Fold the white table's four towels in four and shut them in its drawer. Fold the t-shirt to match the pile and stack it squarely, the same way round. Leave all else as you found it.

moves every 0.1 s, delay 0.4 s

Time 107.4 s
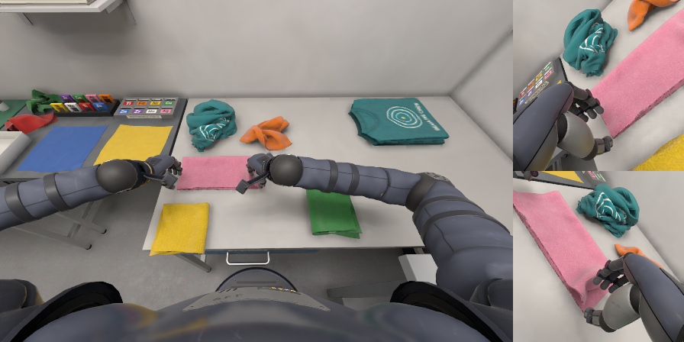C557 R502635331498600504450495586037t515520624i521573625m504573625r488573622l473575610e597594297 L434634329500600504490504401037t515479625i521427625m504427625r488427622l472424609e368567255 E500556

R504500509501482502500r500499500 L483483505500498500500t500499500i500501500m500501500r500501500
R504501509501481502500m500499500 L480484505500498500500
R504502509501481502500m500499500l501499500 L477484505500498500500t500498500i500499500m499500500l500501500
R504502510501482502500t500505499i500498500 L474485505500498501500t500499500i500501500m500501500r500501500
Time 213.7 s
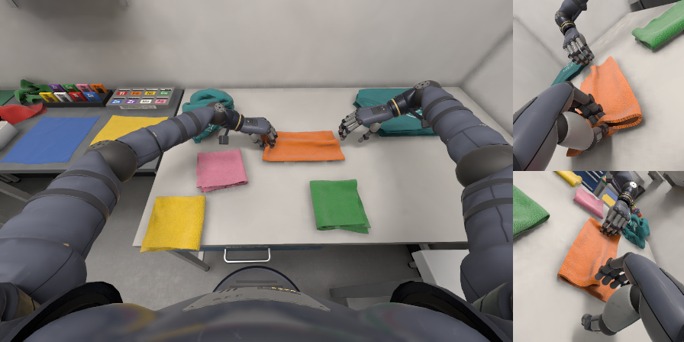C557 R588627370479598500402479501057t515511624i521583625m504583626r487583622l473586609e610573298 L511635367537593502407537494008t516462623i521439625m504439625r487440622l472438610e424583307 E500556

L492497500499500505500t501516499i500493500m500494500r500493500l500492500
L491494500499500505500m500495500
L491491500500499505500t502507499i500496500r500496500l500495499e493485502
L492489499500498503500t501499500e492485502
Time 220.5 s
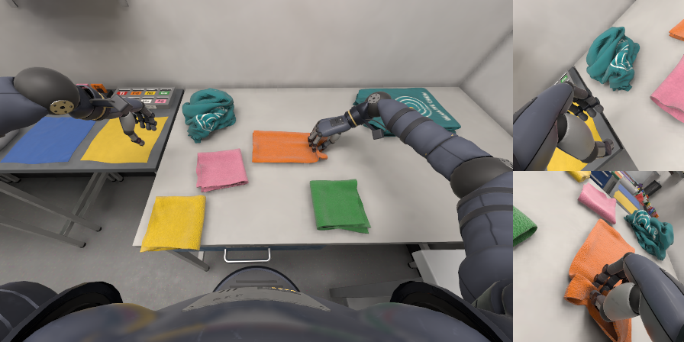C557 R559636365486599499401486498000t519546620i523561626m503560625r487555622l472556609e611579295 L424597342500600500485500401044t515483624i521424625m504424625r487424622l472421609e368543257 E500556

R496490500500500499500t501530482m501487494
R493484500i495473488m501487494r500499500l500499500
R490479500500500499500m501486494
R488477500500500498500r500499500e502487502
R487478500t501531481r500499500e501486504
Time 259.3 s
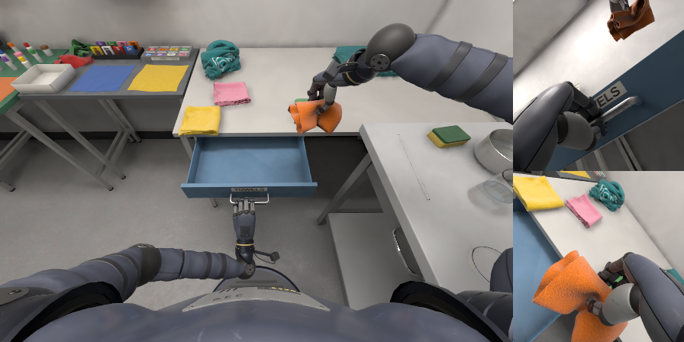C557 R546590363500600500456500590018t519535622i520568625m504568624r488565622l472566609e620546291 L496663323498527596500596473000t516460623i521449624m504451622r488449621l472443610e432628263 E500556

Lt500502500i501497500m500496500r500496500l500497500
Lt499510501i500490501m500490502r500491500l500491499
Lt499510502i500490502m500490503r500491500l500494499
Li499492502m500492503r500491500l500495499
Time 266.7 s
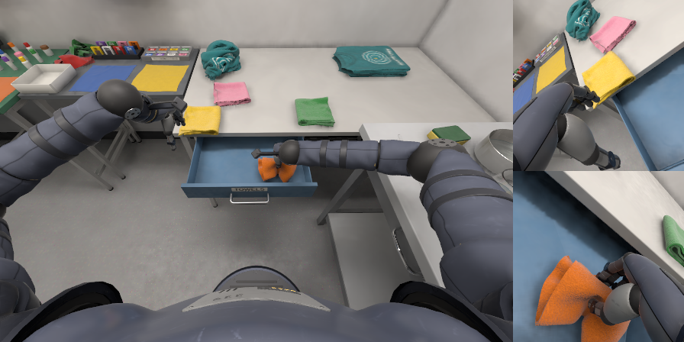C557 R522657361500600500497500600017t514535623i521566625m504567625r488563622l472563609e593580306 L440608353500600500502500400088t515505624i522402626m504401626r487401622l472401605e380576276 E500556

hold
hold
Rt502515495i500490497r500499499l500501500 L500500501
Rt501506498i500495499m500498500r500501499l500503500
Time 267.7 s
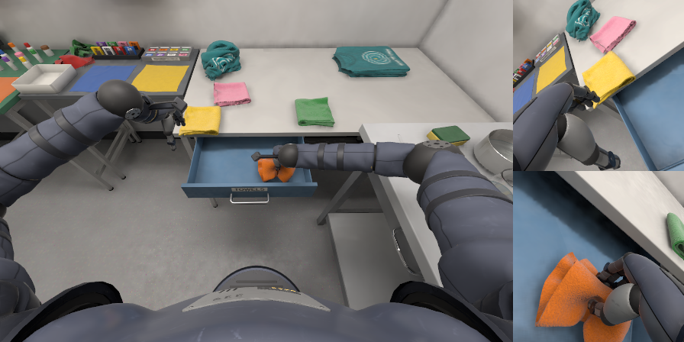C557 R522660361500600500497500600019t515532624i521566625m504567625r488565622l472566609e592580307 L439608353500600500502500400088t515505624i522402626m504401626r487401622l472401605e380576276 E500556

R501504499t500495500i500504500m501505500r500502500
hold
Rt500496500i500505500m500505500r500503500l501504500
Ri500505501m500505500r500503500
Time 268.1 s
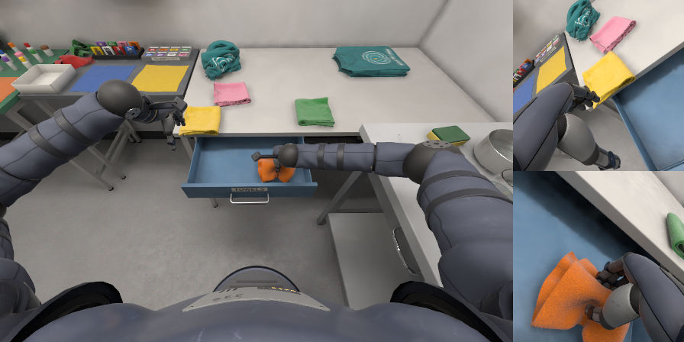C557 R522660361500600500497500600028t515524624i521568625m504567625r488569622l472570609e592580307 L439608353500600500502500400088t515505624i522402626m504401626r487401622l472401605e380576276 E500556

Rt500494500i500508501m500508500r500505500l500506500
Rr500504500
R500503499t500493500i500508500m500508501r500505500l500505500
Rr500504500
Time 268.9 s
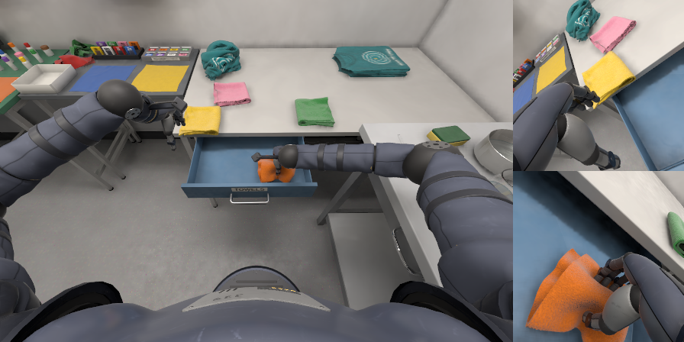C557 R522661361500600500497500600051t515514624i521579626m504580625r487577622l472579609e592581307 L439608353500600500502500400088t515505624i522402626m504401626r487401622l472401605e380576276 E500556

Rt500498500i500507500m500507500r500505500l501503500
Rr500504500
Rt500496500i500506500m499507500r500506500l501503500
Rr500504500
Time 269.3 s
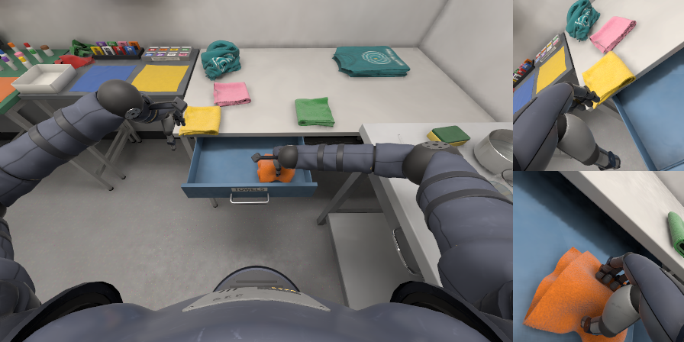C557 R522661361500600500497500600064t515508624i521587625m504587625r487582622l472584609e592581307 L439608353500600500502500400088t515505624i522402626m504401626r487401622l472401605e380576276 E500556

Rm500503500l500503499
Ri500500501m500500501l499503499
Rt500496500i500502500m500502500r500503500l499505498
Ri500501500
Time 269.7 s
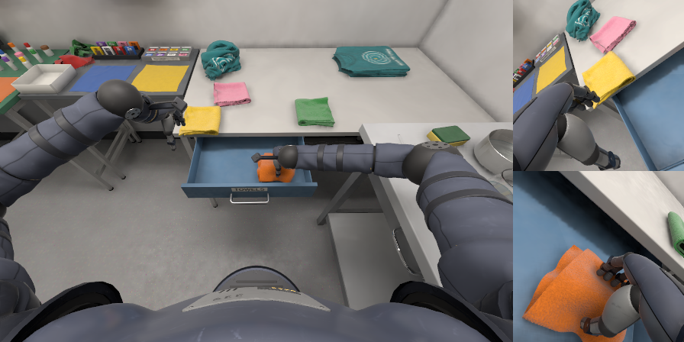C557 R522661361500600500497500600072t515506624i521593625m504593625r487588622l473588609e592581307 L439608353500600500502500400088t515505624i522402626m504401626r487401622l472401605e380576276 E500556

Rt500494500i500504500m500505500r500505500l500505498
Rl500502499
Rl500502500
Rm500500501
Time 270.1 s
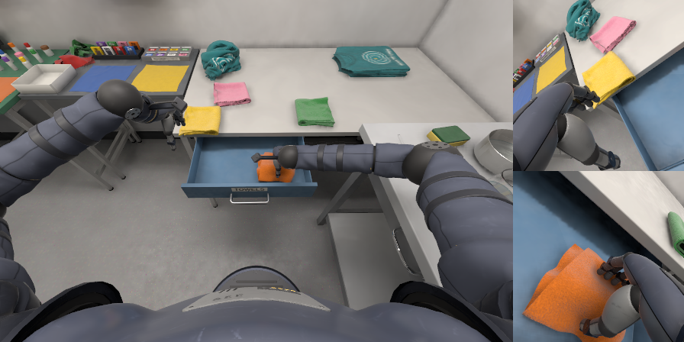C557 R522661361500600500497500600077t515504624i521595625m504595625r487591622l472592608e592581307 L439608353500600500502500400088t515505624i522402626m504401626r487401622l472401605e380576276 E500556

Rt500497500i500503499m500502500r500504500l500503499
hold
Rr500503500
Ri501501500
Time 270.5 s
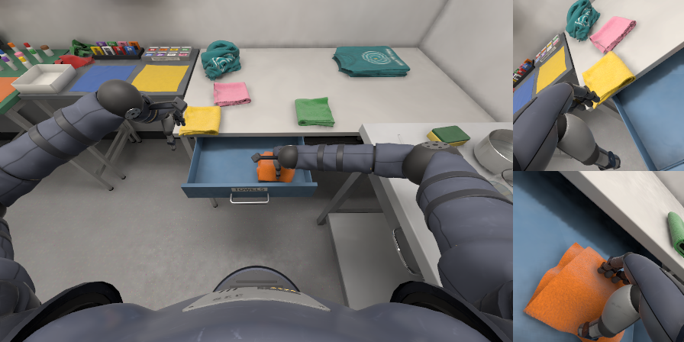C557 R522661361500600500497500600086t515498624i521599625m504599625r487596622l472596606e592581307 L439608353500600500502500400088t515505624i522402626m504401626r487401622l472401605e380576276 E500556

hold
Rm500499500
Ri500499501
R500496500m500498501
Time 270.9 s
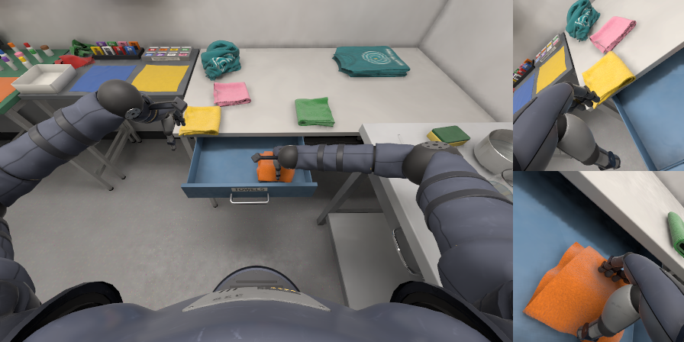C557 R522661361500600500497500600091t515495624i521601625m504601625r487599622l472599605e592581307 L439608353500600500502500400088t515505624i522402626m504401626r487401622l472401605e380576276 E500556

R500486500i500499501
R501474500i500499500m500498500
R502463500i500498500
R504456500e512475502
R510454500e515472500
R515456500e518474496
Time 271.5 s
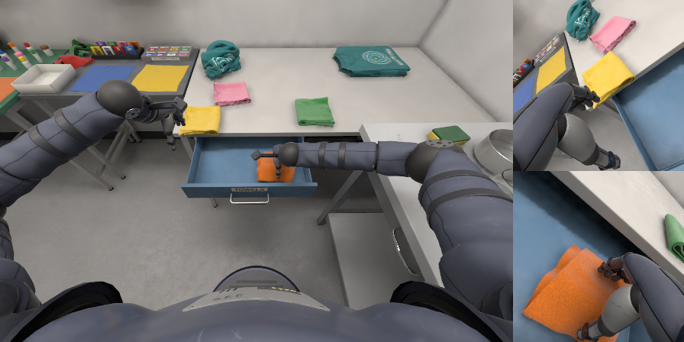C557 R522657361500600500498500600090t515495624i521600626m504599626r487599622l472599605e593580306 L439608353500600500502500400088t515505624i522402626m504401626r487401622l472401605e380576276 E500556

R519459501e519477493
R521463501e520478491
R523468501
R525471502
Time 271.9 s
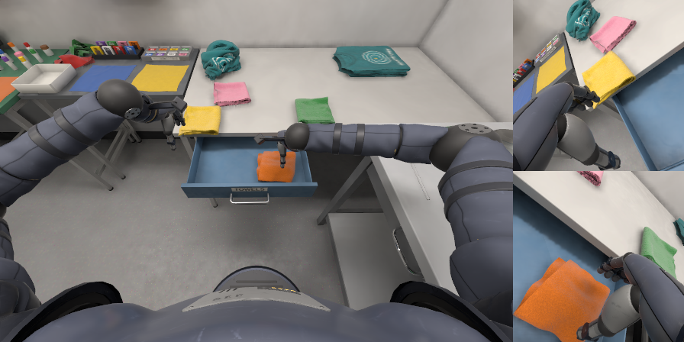C557 R526638361500600500498500600089t515495624i521598626m504599625r487599622l472599605e598570307 L440608353500600500502500400088t515505624i522402626m504401626r487401622l472401605e380576276 E500556

R529472503
R534474503
R537476504
R541479505
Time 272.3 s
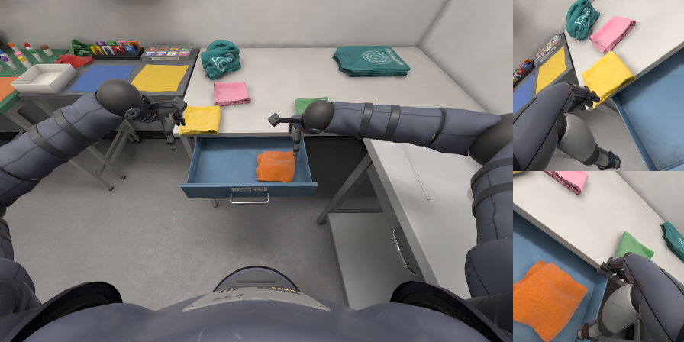C557 R535622362500600500498500600089t515495624i521598626m504599625r487599622l472599605e607560303 L439607353500600500502500400088t515505624i522402626m504401626r487401622l472401605e380576276 E500556

R544481506e522489477
R540486505e518492479
R531491504e513496484
R520496502e508499490
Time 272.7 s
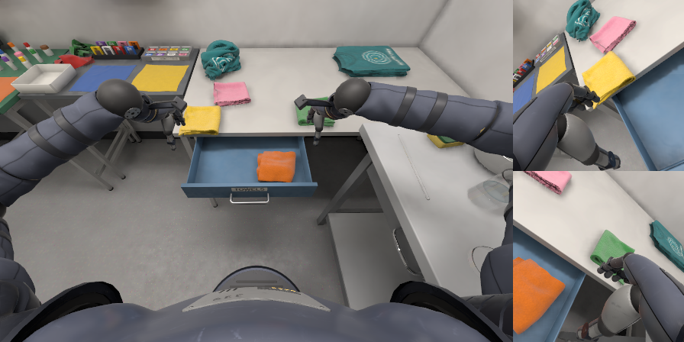C557 R550611363500600500497500600089t515495624i521598626m504599625r487599622l472599605e617555295 L439607353500600500502500400088t515505624i522402626m504401626r487401622l472401605e380576276 E500556

R508498501e502498495
R501500500
hold
hold
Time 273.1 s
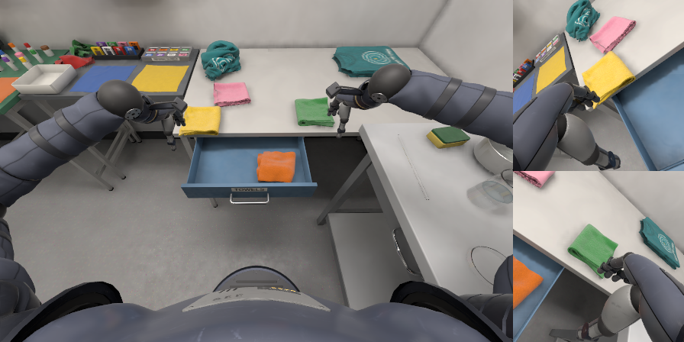C557 R566606366500600500497500600089t515495624i521598626m504599625r487599622l472599605e625552286 L439608353500600500502500400088t515505624i522402626m504401626r487401622l472401605e380576276 E500556

B503500500
B513500500
B527500500
B540500500
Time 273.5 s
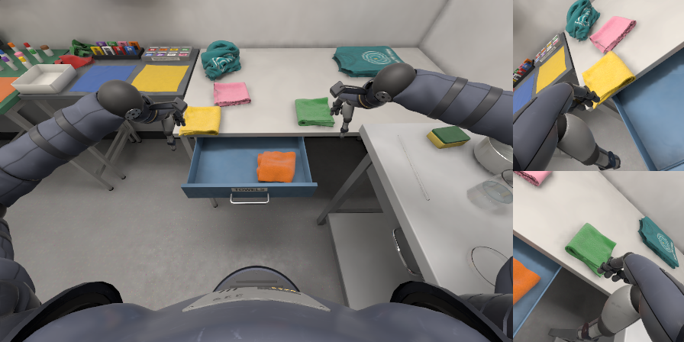C557 R567606366500600500497500600089t515495624i521598626m504599625r487599622l472599605e626552285 L439608353500600500502500400088t515505624i522402626m504401626r487401622l472401605e380576276 E500556

B550500500
B557500500
B560500500
B559500500
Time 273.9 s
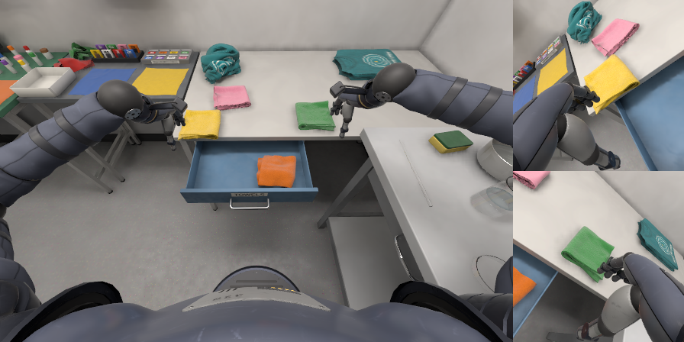C557 R567605366500600500497500600089t515495624i521598626m504599625r487599622l472599605e626552284 L439607353500600501502501400088t515505624i522402626m504401626r487401622l472401605e380576275 E500556

B554500500
B545500500
B534500500
B521500500
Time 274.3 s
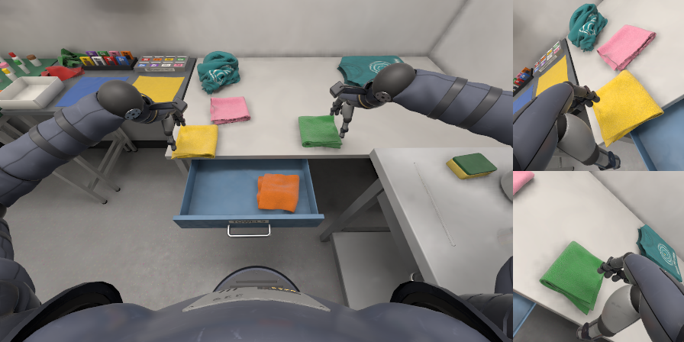C557 R567606366500600500497500600089t515495624i521598626m504599625r487599622l472599605e626552285 L439608353500600500502500400088t515505624i522402626m504401626r487401622l472401605e380576276 E500556

hold
hold
R499499498 L507498506500499500500 B500500500
R498503500 L515500519500498500500
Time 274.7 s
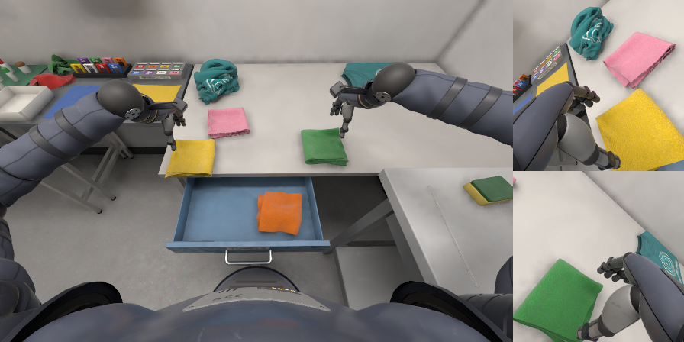C557 R567606365500600499497501600089t515495624i521598626m504599625r487599622l472599605e626552283 L439608353500600500502500400088t515505624i522402626m504401626r487401622l472401605e380576274 E500556

R498509504 L522504532500498500500
R497511504 L526505537500497500500
R496510501 L527504535501496501500
R496510500 L526505534501496501500
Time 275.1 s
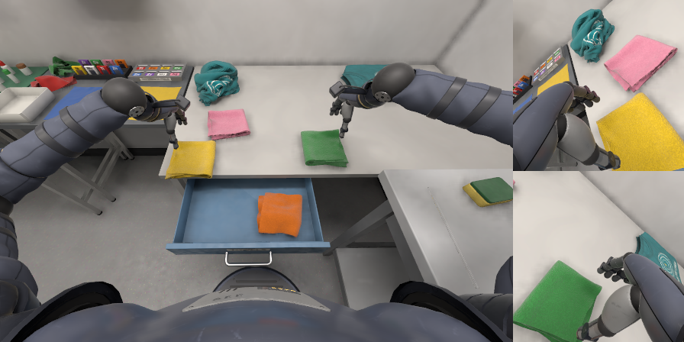C557 R567605367500600500497500600089t515495624i521598626m504599625r487599622l472599605e626552286 L442607356501600500503500400088t515505624i522402626m504401626r487401622l472401605e381576279 E500556

R497512501 L525507534501497500500
R497514502 L524509535501497500500
R497516502 L524511534501497500500
R497516501501501500500 L524513534501497500500e535497520
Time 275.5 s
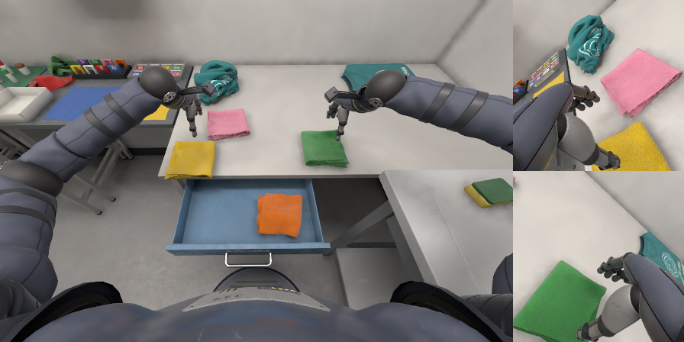C557 R565611367500600500497500600089t515495624i521598626m504599625r487599622l472599605e624554287 L454610373500600500508500400088t515505624i522402626m504401626r487401622l472401605e398580294 E500556

R497517501 L524518534501497500500
R497519501500500500500 L522524534501497500500
R498525501 L517531525
R498528500e496510503 L510533515501499500500
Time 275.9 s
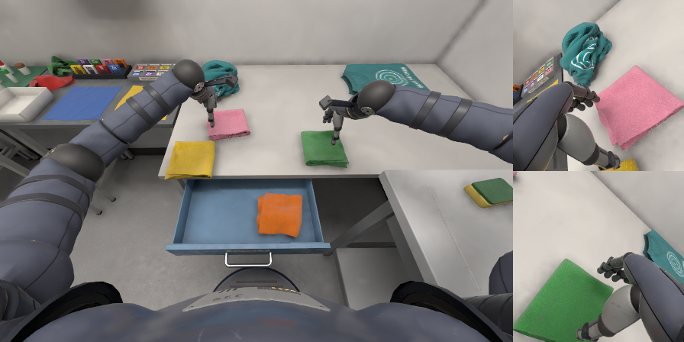C557 R564616367500600500498500600089t515495624i521598626m504599625r487599622l472599605e624556288 L463614386500600500512500401088t515505624i522402626m504401626r487401622l472401605e409581302 E500556

R499526499e496509503 L503530507
R499521499e497508502 L500523501
R500513499e498506501 L499513499
Re499501501 L500504500
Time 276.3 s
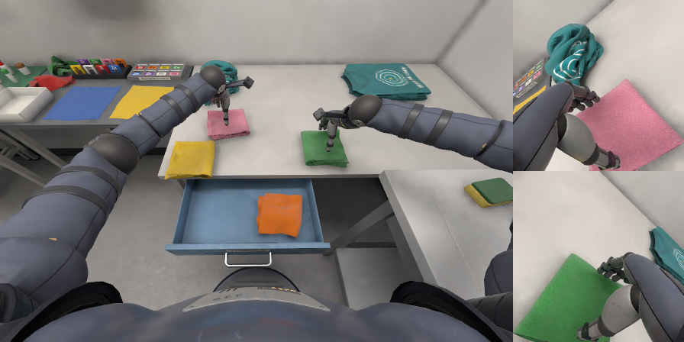C557 R562626368500600500498500600089t515495624i521598626m504599625r487599622l472599605e622560289 L471626398500600499515499401088t515505624i522402626m504401626r487401622l472401605e425581308 E500556

R500500500
Lm500501499
hold
R500502500 L500502500
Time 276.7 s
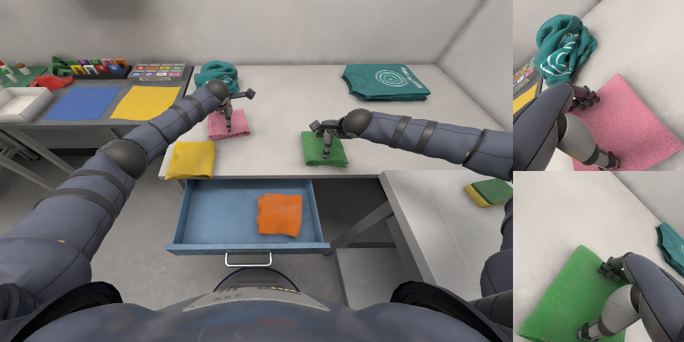C557 R563634368500600500498500600089t515495624i521598626m504599625r487599622l472599605e621564290 L472634400500600500515500401089t515505624i522402626m504401626r487401622l472401605e429584308 E500556

Rt500504501i500497500m500497501r500497500l500498501 L500503500t500497500i499503500m500503500r500503500l500502501
R500502500t500509502i500497501r500494500l500495502 Lt500491502r500506500l500505502
Rt501517502i500493501m500495500 Lt500483502i499507501m500505501r500506500
Rt501522501i500490502m500495500 Lt501478501i500510501m500506500r500505500l500504502
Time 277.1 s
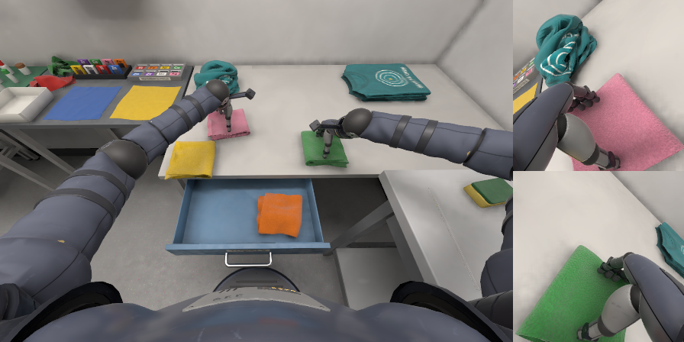C557 R562634368500600500498500600089t515495624i521598626m504599625r487599622l472599605e621563291 L471634400500600500515500401088t515505624i521402626m504401625r487401622l472401605e429584308 E500556

Ri500491501
Rt500514499i500493500m500496500r500497500l500498501 Lt501487499i500508500m500505500r500503500l500502501
Rt500510498i500493499m500495499r500495500l500496502 Lt500489498i500509499m500507500r500506500l500506502
Rt501510497i500491498m500492499r500492500l500493502 Lt500492498i500509499m500509500r500510500l500509501
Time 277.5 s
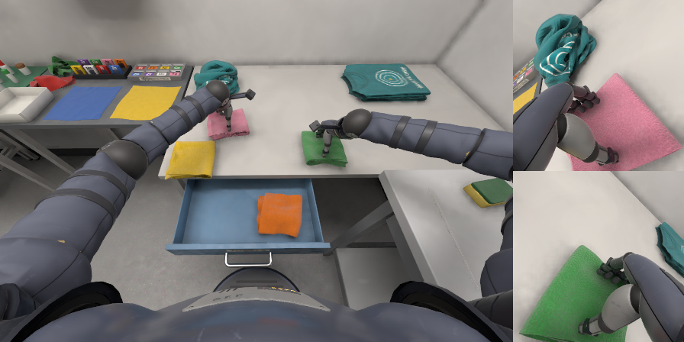C557 R562634368500600500498500600075t515504626i521594626m504595625r487594622l472594607e621563291 L472634400500600500515500401075t515496626i521406626m504405625r487406622l472406607e429585308 E500556

Ri500491499m500491500r500490500l500493501 Lt500495498i500507499m500508500r500510500
Rt500501499i500496499m500494500r500494500l500497500 Lt500502500i500503500m500504500r500505500l500503500
Rt499489501i500502500m500499500r500499500 Lt500510500i500497500m500499500r500499500l500499500
Rt499483501i500506500m500503500r500504500l500502500 Lt499514501i500494500m500496500r500495500l500498501
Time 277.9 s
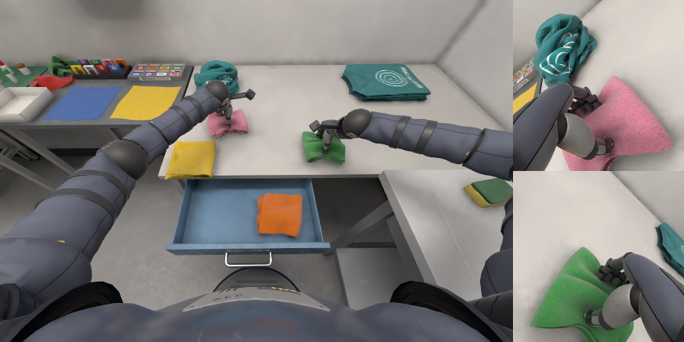C557 R562634368500600500498500600052t515520625i521585626m504590625r487590622l472592608e621563291 L472634400500600500515500401050t516480625i521416626m504413625r487411622l472410609e429585308 E500556

Rt499484501i500506500 Lt499513500i500494500m500496500
Rt500487500i500506500m500503501l501501500 Lt500511500i500495500m500496501l500499500
Rt500492500 Lt500507500l500497499
Rt500494500i500503500l500501500 Lt500505500i501497500l500497499
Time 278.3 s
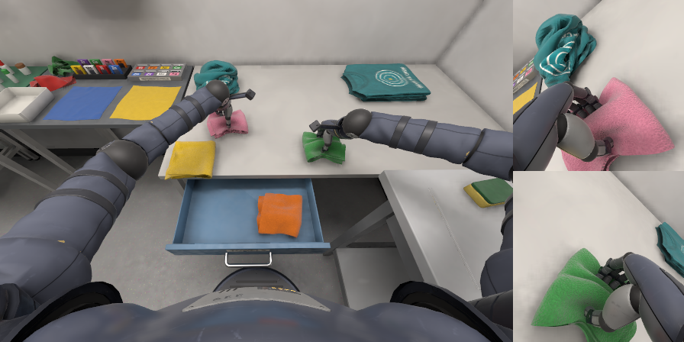C557 R562634368500600500498500600049t515519624i521582625m504584625r487584622l472587609e621563291 L472634400500600500515500401050t515483624i521418625m504417625r487417622l473415609e429585308 E500556

Rt500502500i500498500m500497500r500498500l500498500 Lt500498500i500502500m500503500r500502500l500501500
Rt500508500i500497500m500498500r500495500l500496500 Lt501491500i500503500m500502499r500505500l500505500
Rt501517499i500493500m500496499l500496500 Lt501483499i500508500m500504499
Rt501523498i500490499m500494499l500497500 Lt501477498i500511499m500506499
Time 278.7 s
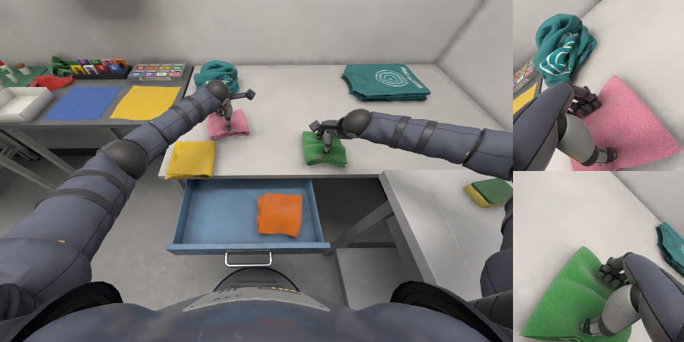C557 R562634368500600500498500600069t515504624i521587626m504588626r487587622l473588609e621563291 L472634400500600500515500401068t515496624i521413625m504412626r487413622l473412609e429585308 E500556

Rt501521498i500488499m500493499r500496500l500496500 Lt501480497i500512499m500507499r500504500l500503500
Rt501516498i500488499m500491500r500493500l500493500 Lt501485498i500511499m500508500r500507500l500506500
Rt500508499m500491500r500491500l500491500 Lt500493499m500507500r500509500l500509500
Rt500502500m500493500r500491500l500491500 Lt500499501m500506501r500508500l500508500
Rm500495500r500493500 Lt499501501m500505500r500507500l500507500
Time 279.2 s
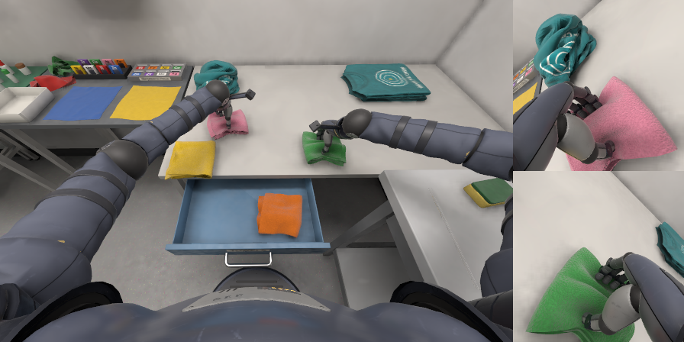C557 R562634368500600500498500600051t515517624i521582625m504584625r487582622l473584609e621563291 L471634400500600500515500401050t516482624i521419625m504416625r487418622l473416609e429585308 E500556

Rt500498500i500499500m500498500r500497500l500498500 Lt499502501i500503500r500505500
Rt499494501m500498500r500501500l500502500 Lt499500500i500504500m500503500r500505500l500504500
Rt500500501m500499500r500498500l500498500 Lt500496499i500505500m500504500
Rt500506500i500498500l500498500 Lt500496499
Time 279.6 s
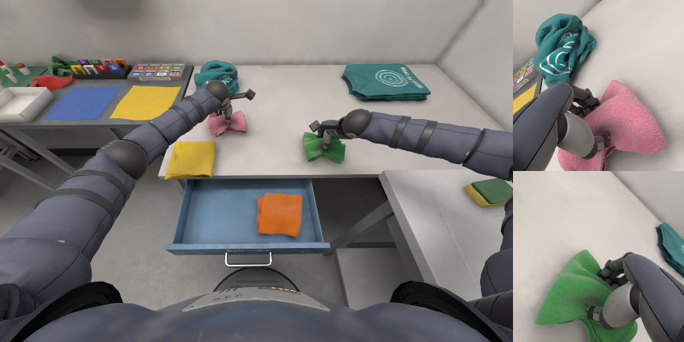C557 R562634368500600500498500600030t516528623i521572625m504574625r487573622l473573609e621563291 L471634400500600500515500401031t516472623i521427625m504425625r487427622l473426609e429585308 E500556

Rt501510498i500496499m500498499 Lt500498500i500503500r500502499l500502500
Rt501511497i500494499m500496499r500498500l500498500 Lt500497500i500504500m500502500r500503499
Rt501516496i500491499m500494499r500497500 Lt500490498i500507499m500504499l500502500
Rt501515496 Lt501484496i500510498m500506499
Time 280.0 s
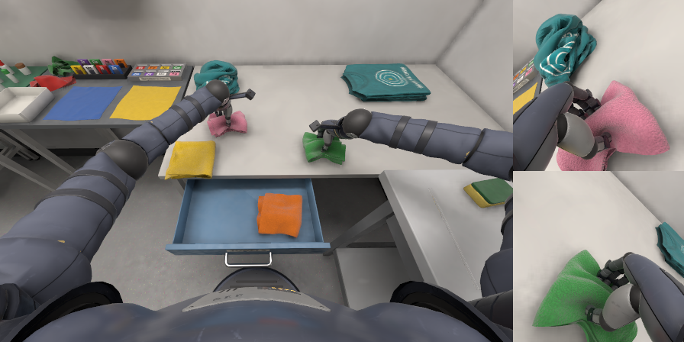C557 R562634368500600500498500600034t515524624i521572625m504574625r487571622l473573609e621563291 L471634400500600500515500401029t516473623i521429625m504428625r487431622l473430609e429585308 E500556

Rt501515496i500492499m500495499l500499500 Lt501483495i500511497m500506498r500503500l500502500
Rt501514496i500491498m500495499r500497499l500497500 Lm500506499l500502500
Rm500495499r500496499 Lt501486496i499510498r500503500l500503500
Rt501514495i500491498l500497500
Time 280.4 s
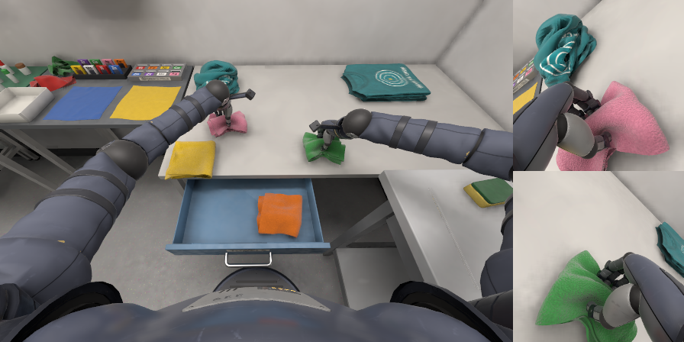C557 R562634368500600500498500600025t516530623i521569624m504571624r487569622l473570609e621563291 L471634400500600500515500401027t516472624i521431625m504430625r487433621l473432609e429585308 E500556

Rt501515495m500495499 Lt501485496m500505499r500503500
Ri499491498r500497500 Lt501485495i500510497m500506498l499502500
Rl500499500 Lt501484495i500511497r500503500
Rl500499500 Lm500506498
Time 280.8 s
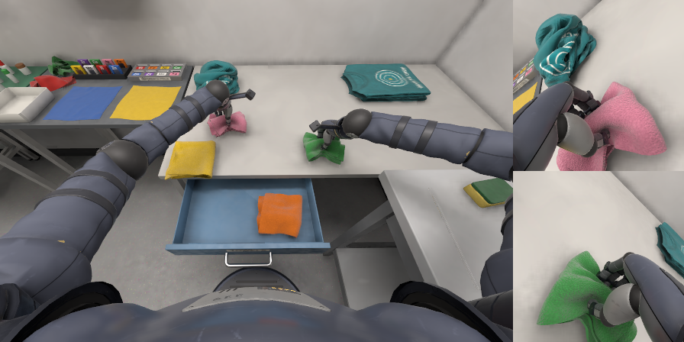C557 R562634368500600500498500600019t516533623i521567625m504568624r487567622l472567609e621563291 L472634400500600500515500401020t516468623i521433625m504433625r487436622l473435609e429585308 E500556

Ri500491498 Ll500501500
Rt502516495m500496499r500497500l500499500
Lm500506499r501503499
Ri500491498
Ri500490498m500495499l500499500 Li500511497
Lt501483495m500506498l500501500
Rt501516494r501497499 Lr500502500
Rt501517494i499490497m501495499l500499500
R500500500 L500500500t501483494i499512497r500503500
R500491500 L500491500m500507498
R499480499 L499479499500499500500
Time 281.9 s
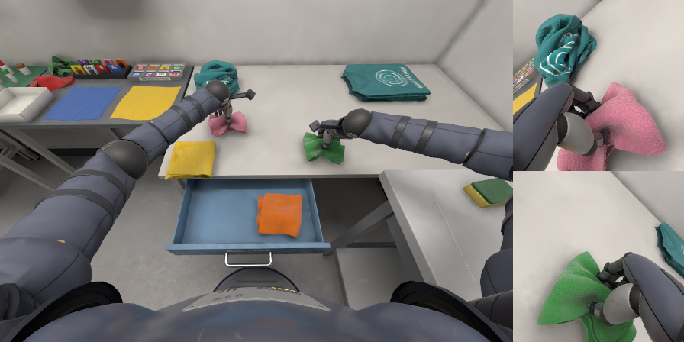C557 R562634368500600500498500600018t516533623i521566625m504566625r487564622l472564609e621563291 L472634400500600500515500401018t516467624i521434625m504434625r488438622l472438609e429585308 E500556

R498468498 L499467497l500501500
R496460496 L498460493500500500500t501482494
R491461490r500497500 L497460484500501500500
R486465485e502484499 L497465476500502500500r500502499e477490497
R486474484 L497475475499502500500i500512497
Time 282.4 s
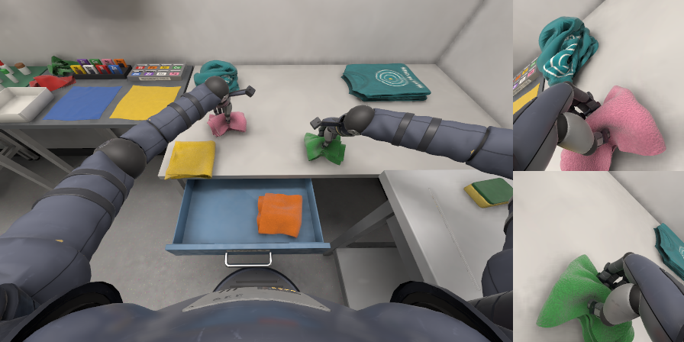C557 R562630367500600500498500600017t515534623i520565625m504566625r488563622l472563609e621562290 L471630399500600500516500401017t516467624i521435626m504435625r488439622l472438609e428583308 E500556

R488483486r500498499 L498484478499502500500
R494493492 L500492487m501507498
R498498498 Lr500502500l500501500
Lt501481494i499512496
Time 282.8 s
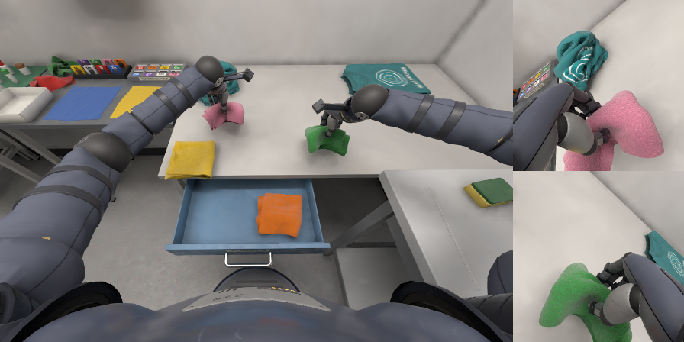C557 R559614364500600501498499600017t515534623i520565625m504565625r488563622l472563609e623555289 L470614393500600501515501401017t516467624i521435626m503435625r488439622l472439609e421579308 E500556

Lr500503499
Li500513496r500503499
hold
Li500513496
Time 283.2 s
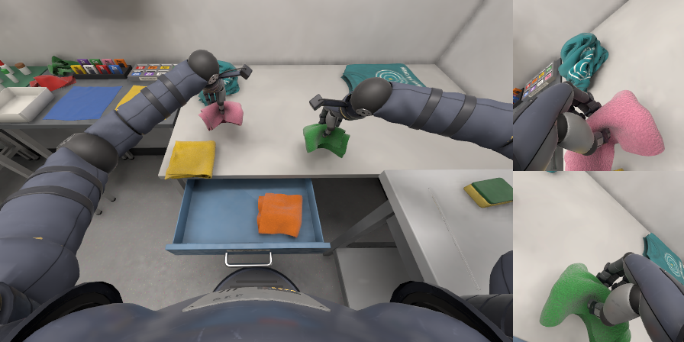C557 R556609360500600500498500600017t515534623i520565625m504565625r487562622l472563609e623553289 L470609387500600500513500401017t516468624i521435626m504436626r487440622l472440609e417578307 E500556

Lm500507497l500501500
hold
hold
hold
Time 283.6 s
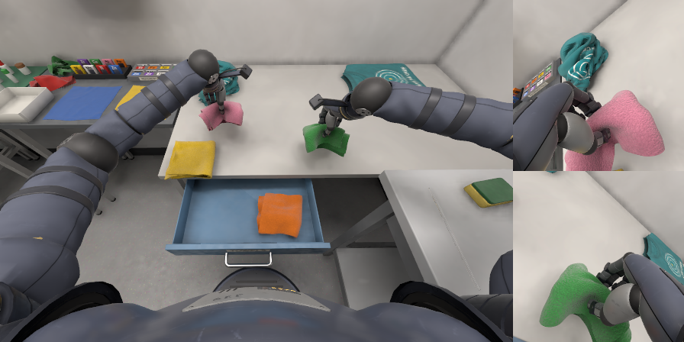C557 R555609360500600500498500600017t515534623i520565625m504565625r487562622l472563609e623553289 L470609387500600500513500401017t516468624i521436626m504436626r487441622l473440609e417578307 E500556

R497500494 L500500490
R493500488 L500500479500501500500
R489500481 L499500468500502500500
R486500476 L499500461
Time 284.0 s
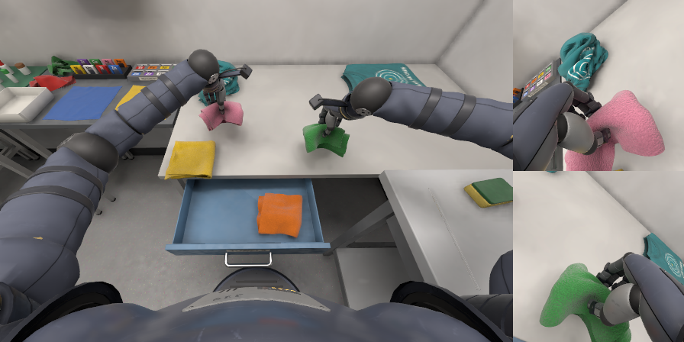C557 R555609360500600500498500600017t515534623i520565625m504565625r487562622l472563609e623553289 L470609387500600500513500401016t516468624i521436626m504436625r487441622l473441609e417578307 E500556

R484500474 L499501459500502500500
R484500475 L500501460e481504487
R485501475 L500501460499502500500e482502488
R485502475 L500502459499502500500
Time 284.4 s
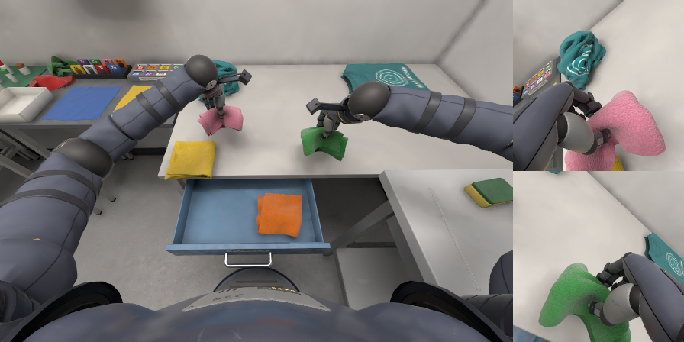C557 R553609355500600500498500600017t515534623i520565625m504565625r487562622l472563609e623554289 L470609379500600500512500401016t516468624i521436626m504436625r487441622l473441609e412580304 E500556

R484502475e494498507 L500502459499502500500
R484502475e493498508 L500502460499502500500
R484503474 L499503460499502500500
R484504473 L498504459499502500500
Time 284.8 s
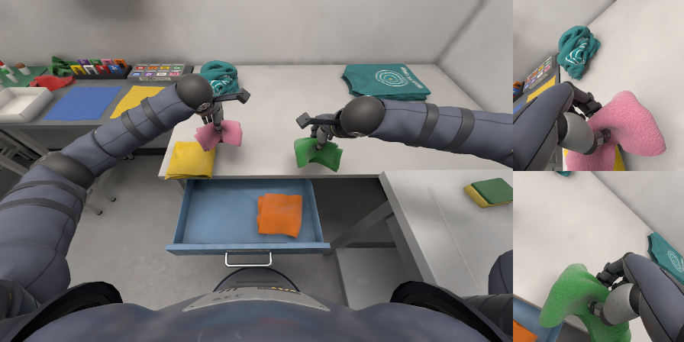C557 R546610344500600501498499600017t515534623i520565625m504565625r487562622l472563609e623555289 L471610361500600501509501400016t517468624i521436626m504436625r487441622l473441609e404583298 E500556

R484505472 L497507457
R483508471 L496510456500501501500
R483511472 L495513458500502501500
R484513474 L494515462499502500500e487505483
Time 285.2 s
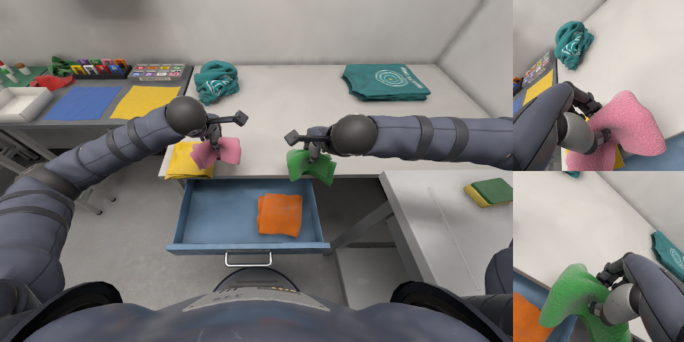C557 R539611332500600500498500600017t515534623i520565625m504565625r487562622l472563609e620555293 L471611343500600500506500400016t517468624i521436626m504436625r487441622l473441609e399585292 E500556

R485516478 L494517468e487504484
R486518482 L495520473499501500500
R487523486e482515511 L496527478
R488528489 L496534482
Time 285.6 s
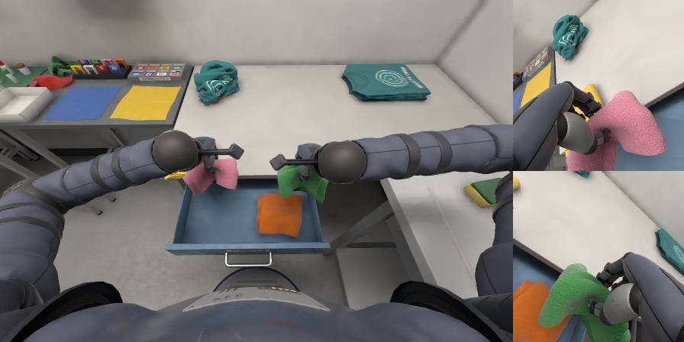C557 R532614320500600501498499600017t515534623i520565625m504565625r487562622l472563609e614559298 L469615325500600501504501400016t517467624i521436626m504436625r487441622l473441609e394589285 E500556

R491533492 L496539487
R494536495 L497541491
R497537497e494520498 L499540495
R500536499e496516497 L500538499
